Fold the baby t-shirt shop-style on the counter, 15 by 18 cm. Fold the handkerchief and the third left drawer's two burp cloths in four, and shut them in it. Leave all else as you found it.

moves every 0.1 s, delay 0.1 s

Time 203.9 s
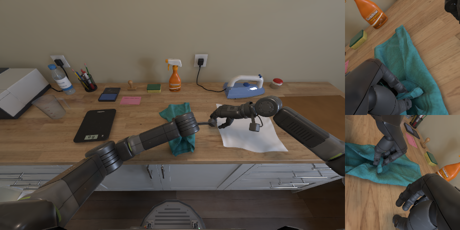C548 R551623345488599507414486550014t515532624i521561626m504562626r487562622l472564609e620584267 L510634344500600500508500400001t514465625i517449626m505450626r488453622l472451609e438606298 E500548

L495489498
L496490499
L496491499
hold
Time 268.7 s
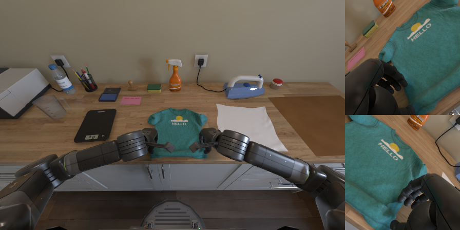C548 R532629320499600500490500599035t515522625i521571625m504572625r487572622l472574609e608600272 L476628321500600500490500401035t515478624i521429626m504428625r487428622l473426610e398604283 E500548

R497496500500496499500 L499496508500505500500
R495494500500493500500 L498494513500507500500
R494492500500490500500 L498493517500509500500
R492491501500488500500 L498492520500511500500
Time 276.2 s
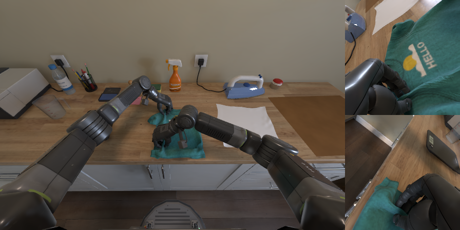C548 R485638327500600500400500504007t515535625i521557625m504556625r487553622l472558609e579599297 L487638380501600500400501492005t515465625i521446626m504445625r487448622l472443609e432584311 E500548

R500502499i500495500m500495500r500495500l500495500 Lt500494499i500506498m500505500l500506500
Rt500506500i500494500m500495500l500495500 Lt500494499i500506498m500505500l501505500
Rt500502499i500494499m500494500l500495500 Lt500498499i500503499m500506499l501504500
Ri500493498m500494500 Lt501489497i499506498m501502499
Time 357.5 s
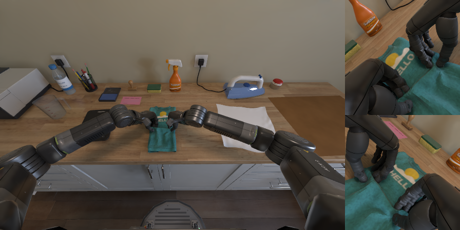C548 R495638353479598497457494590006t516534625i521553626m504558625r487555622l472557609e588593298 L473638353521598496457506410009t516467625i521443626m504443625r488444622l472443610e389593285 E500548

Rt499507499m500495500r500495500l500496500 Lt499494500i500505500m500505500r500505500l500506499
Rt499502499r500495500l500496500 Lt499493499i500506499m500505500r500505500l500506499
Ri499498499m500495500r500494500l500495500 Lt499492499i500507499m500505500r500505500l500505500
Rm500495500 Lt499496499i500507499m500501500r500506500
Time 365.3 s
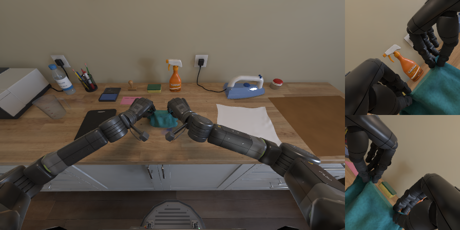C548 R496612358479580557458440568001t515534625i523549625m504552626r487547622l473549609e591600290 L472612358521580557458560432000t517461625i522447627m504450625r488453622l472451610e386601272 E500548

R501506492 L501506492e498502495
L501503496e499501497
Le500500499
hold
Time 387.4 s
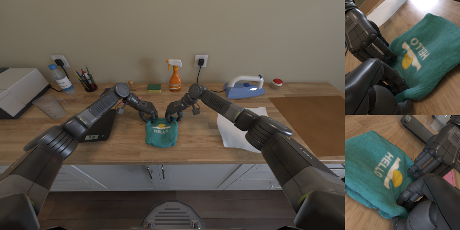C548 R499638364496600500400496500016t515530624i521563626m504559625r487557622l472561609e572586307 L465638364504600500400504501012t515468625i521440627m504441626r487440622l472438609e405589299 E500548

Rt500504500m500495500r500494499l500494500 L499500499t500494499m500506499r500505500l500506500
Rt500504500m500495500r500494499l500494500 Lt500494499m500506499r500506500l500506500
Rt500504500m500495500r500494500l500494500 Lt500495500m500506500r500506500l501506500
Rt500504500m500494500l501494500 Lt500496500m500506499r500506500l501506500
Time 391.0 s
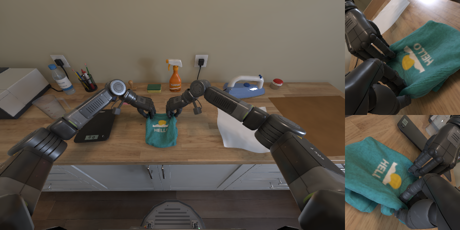C548 R499626363496599516400496500000t516544624i521560625m502551627r487548622l473550610e580583306 L465626364504599516400504500001t515460625i520442626m505446627r487453622l472451610e398587296 E500548

R501480494510500500500 L501480494510500500500
R501480493510500500500 L500481493510500500500
R501481492509500500500 L500482492509500500500
R501482491509500500500 L500481492509500500500
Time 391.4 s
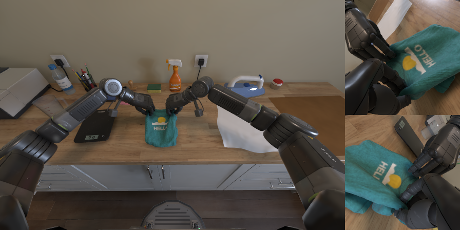C548 R499619362497596529400497499000t516544624i521560625m502551627r487548622l473550610e586581304 L465619362504596529400504501001t515460625i520442626m505446627r487453622l472451610e392585292 E500548

R501483491509500500500 L501482490510500500500
R501483490510500500500e512493497 L501483489510500500500
R500483487510500500500 L500483487509500500500
R501484485509500500500 L500483485509500500500
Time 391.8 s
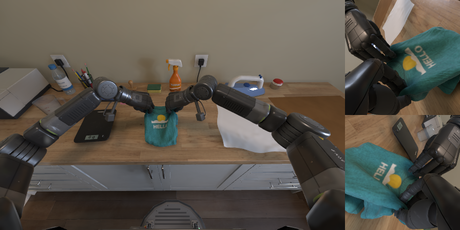C548 R499612358497591542400497499000t516544624i521560625m502551627r487548622l473550610e591578303 L465612359504591541400503501001t515460625i520442626m505446627r487453622l472451610e387584288 E500548

R501485484508500500500 L501484484509500500500
R501487484508500500500 L501487484508500500500e488494490
R500489486506500500500 L500490487506500501500
R501492490504500500500 L500492490504500501500
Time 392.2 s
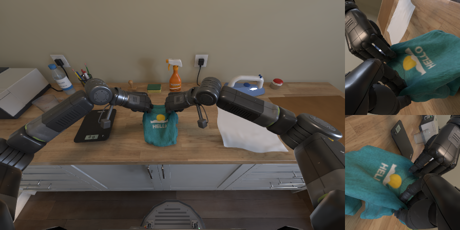C548 R499606353497586551400497499000t516544624i521560625m502551627r487548622l473550610e594577301 L465606353503586551400503502001t515460625i520442625m505446627r487453622l472451610e382582284 E500548

R501495495502500500500 L501495494502500500500
hold
L500499499
hold
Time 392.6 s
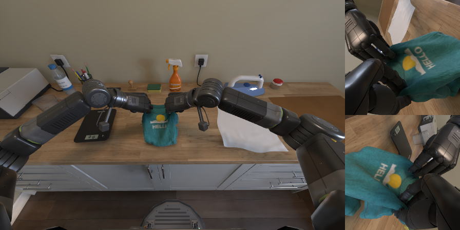C548 R499605352497585553400497499000t516544624i521560625m502551627r487548622l473550610e595577301 L466605352503585553400503502001t515460625i520442625m505446627r487453622l472451610e381582283 E500548

R500499498
hold
hold
hold
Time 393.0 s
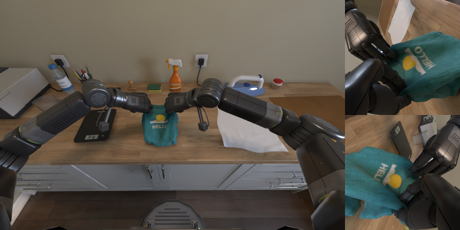C548 R499605352497585553400497499000t516544624i521560625m502551627r487548622l473550610e595577301 L466605352503585553400503502001t515460625i520442625m505446627r487453622l472451610e381582283 E500548

hold
hold
R501499499
hold
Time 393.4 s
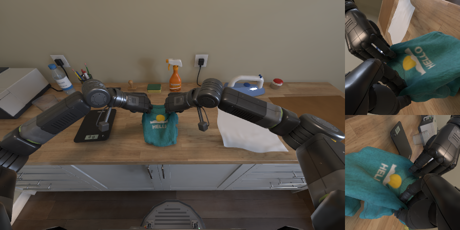C548 R499605352497585553400497498000t516544624i521560625m502551627r487548622l473550610e595577301 L465605352503585553400503502001t515460625i520442625m505446627r487453622l472451610e381582283 E500548

hold
hold
hold
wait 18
R501499496 L500499496
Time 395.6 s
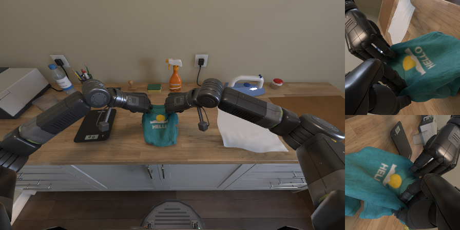C548 R499605352497585553400497498000t516544624i521560625m502551627r487548622l473550610e595577301 L466605352503585553400503502001t515460625i520442626m505446627r487453622l472451610e381582283 E500548

R501499492499500500500 L500499493499500500500
R501499488498500500500 L500499488498500500500
R500499485497500500500 L500499484497500500500
R500500482497500500500 L500500482497500500500
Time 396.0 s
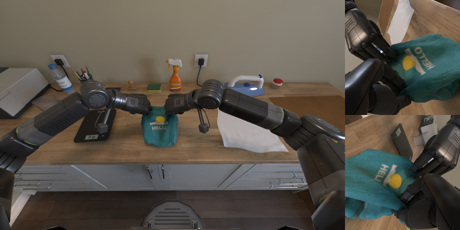C548 R499605348497586551400497498000t516544624i521560625m502551627r487548622l473550610e596578300 L465605348504586551400503502001t515460625i520442626m505446627r487453622l472451610e380582282 E500548

R501501480496500500500 L500501481496500500500
R501502481495500500500 L500502481495500500500
R501502483494500500500 L501502483493500500500
R501504484493500500500 L501504484493500500500
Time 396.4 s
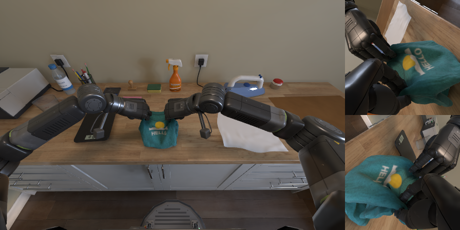C548 R498607341496589545400497499000t516544624i521560625m502551627r487548622l473550610e597578299 L465607341504589545400503502001t515460625i520442626m505446627r487453622l472451610e378581280 E500548

R501506485492500500500 L501506486493500500500
R501507487492500500500 L500508487492500500500
R500508488493500500500 L500508489492500500500
R500510491493500500500 L500509491493500500500
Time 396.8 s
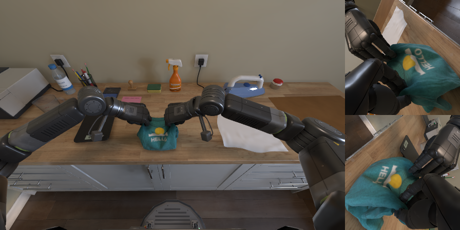C548 R499610336496593535400497499000t516544624i521560625m502551627r487548622l473550610e597579299 L465610336504594535400504502001t515460625i520442626m505446627r487453622l472451610e378582279 E500548

R500511492494500500500 L501510493494500500500
R501509495495500500500 L501510495495500500500
R501507496496500500500 L500507496497500501500
R501504498 L500504497
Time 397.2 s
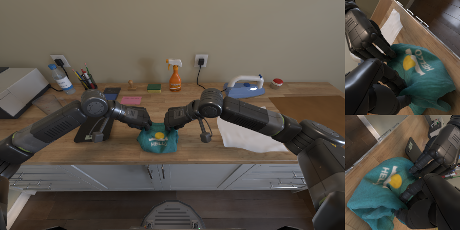C548 R498614333496596529400496499000t516544624i521560625m502551627r487548622l473550610e597581298 L465614334504596529400504501001t515460625i520442626m505446627r487453622l472451610e378583279 E500548

hold
hold
hold
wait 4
R501499502 L501499502499500500500
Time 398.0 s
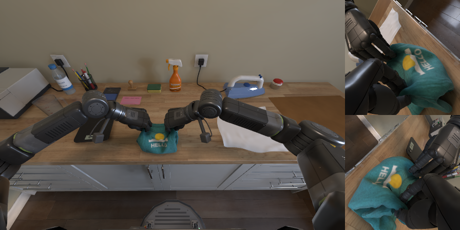C548 R498615333496596528400497499000t516544624i521560625m502551627r487548622l473550610e597581298 L465615333503596528400503501001t515460625i520442626m505446627r487453622l472451610e379583279 E500548

R501500505 L501500506
R501501509499500500500 L501501510498500499500
R501502512498500500500 L500503512498500499500
R501504515498500500500 L500504515497500500500
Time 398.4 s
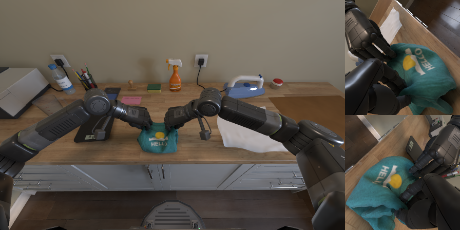C548 R499615337497596526400497499000t516544624i521560625m502551627r487548622l473550610e596581299 L465616337504597526400504501001t515460625i520442626m505446627r487453622l472451610e380584281 E500548

R501505516498500500500 L500505516497500500500
R501507516497500500500 L501506515497500500500
R501508516496500500500 L501508515497500500500
R501509515496500500500 L500509515496500500500
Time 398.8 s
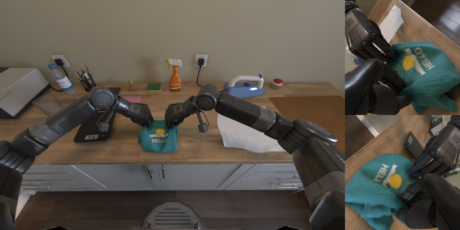C548 R499619343496598522400497499000t516544624i521560625m502551627r487548622l473550610e593582300 L466619344504598521400504501001t515460625i520442626m505446627r487453622l472451610e384585285 E500548

R501510515496500500500 L500510514496500500500
R501511514496500500500 L500511514496499501500
R501511513496500500500 L501512513496500500500
R500512512496500500500 L500512512495500500500
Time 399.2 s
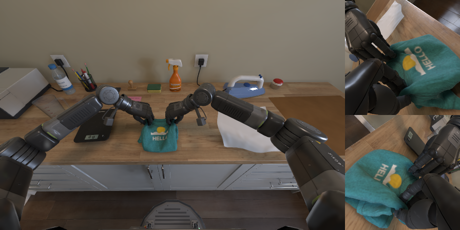C548 R499623349496599516400496499000t516544624i521560625m502551627r487548622l473550610e589583302 L466623349504599515400504501001t515460625i520442626m505446627r487453622l472451610e389587288 E500548

R501513512495500500500 L500513511495500500500
R500513510495500500500 L500512510496500500500
R501511508496501500500 L500511508497500500500
R501509505 L500509506497500501500
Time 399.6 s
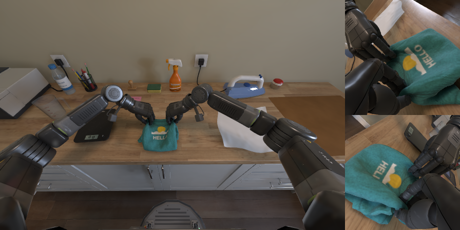C548 R499629353496600509400496500000t516544624i521560625m502551627r487548622l473550610e584585303 L466629353505600509400505501001t515460625i520442626m505446627r487453622l472451610e394588291 E500548

R501506504498500500500 L500507504
hold
L501500500500500500500
R501499499
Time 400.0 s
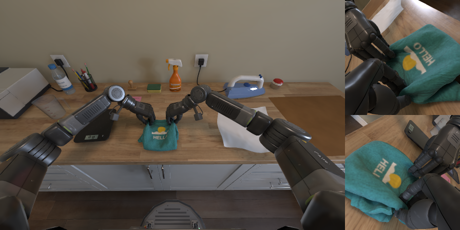C548 R499631355496600507400496500000t516544624i521560625m502551627r487548622l473550610e583586303 L466631355504600507400504501001t515460625i520442626m505446627r487453622l472451610e395589292 E500548

hold
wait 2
R501502499499500500500 L500501499499499500500
R500504499498500500500e497498502 L500504498498499500500
R500507498497500499500 L500508498497500500500
